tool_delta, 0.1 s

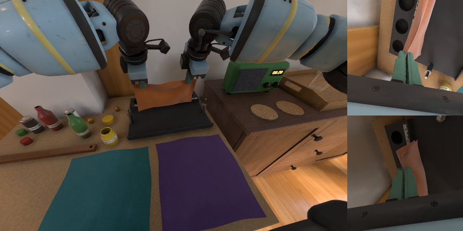R 59 209 432, -9 90 43, 19 44 -88, 2. L -116 207 395, -9 90 43, 17 44 -88, 2. Base. Head -11 43. Camera 366, 0 68 73, 100 0 0

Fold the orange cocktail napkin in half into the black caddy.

R500484510503500500498 L500483511503501500498
